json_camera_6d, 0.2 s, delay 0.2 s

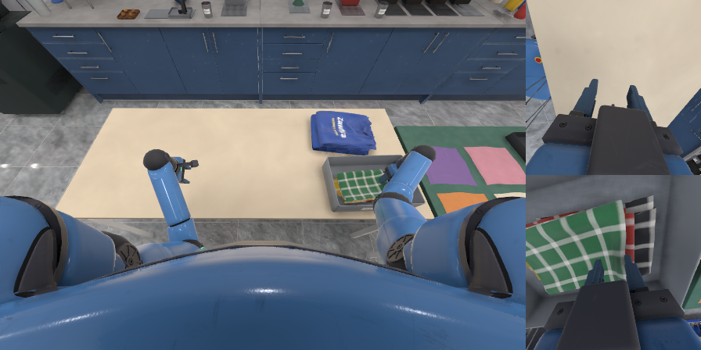R 614 26 870, 1 47 88, 100 -3 0, 39. L -345 -1 793, 0 21 98, 1 -98 21, 55. Base. Head 0 62. Camera 863, 0 -47 -88
{"right": {"position": [0.614, 0.026, 0.870], "rotation": [-0.026, -0.884, 0.467, 1.000, -0.029, 0.001], "gripper": 0.039}, "left": {"position": [-0.345, -0.001, 0.793], "rotation": [-1.000, -0.007, 0.005, 0.008, -0.978, 0.209], "gripper": 0.055}, "base": [0.000, 0.000, 0.000], "head": [0.002, 1.083]}

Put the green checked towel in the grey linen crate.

{"right": {"position": [0.641, 0.022, 0.862], "rotation": [-0.026, -0.882, 0.470, 0.991, -0.086, -0.106], "gripper": 0.040}, "left": {"position": [-0.346, -0.001, 0.793], "rotation": [-1.000, -0.007, 0.006, 0.008, -0.977, 0.211], "gripper": 0.055}, "base": [0.000, 0.000, 0.000], "head": [0.002, 1.083]}
